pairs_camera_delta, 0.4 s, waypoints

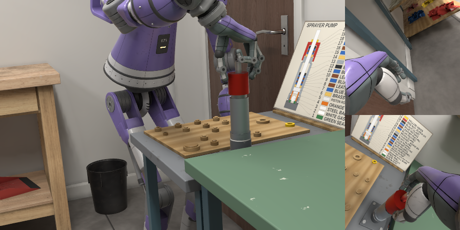R 149 -93 1027, 7 97 22, 95 -13 28, 48, tips 14 15 124, 23 78 125, 6 78 125, -10 40 66. L 318 271 1807, 7 97 22, -61 -13 78, 34, tips 15 -22 124, 21 -72 125, 4 -71 126, -12 -72 122. Base. Camera 1121, -7 -97 -22

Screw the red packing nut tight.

R: position x=+0 y=+1 z=+0 rotation rx=+0.4 ry=+5.7 rz=+1.3 grip=-20 thumb thumb_x=+1 thumb_y=+5 thumb_z=+0 index index_x=+0 index_y=-5 index_z=+0 middle middle_x=+0 middle_y=-5 middle_z=+0 ring ring_x=+0 ring_y=+0 ring_z=+0 | L: position x=+0 y=+0 z=+0 grip=+1 thumb thumb_x=+0 thumb_y=+0 thumb_z=+0 index index_x=+0 index_y=+1 index_z=+0 middle middle_x=+0 middle_y=+0 middle_z=+0 ring ring_x=+0 ring_y=+0 ring_z=+0 | base forward=+0 left=+0 turn_left=+0.0
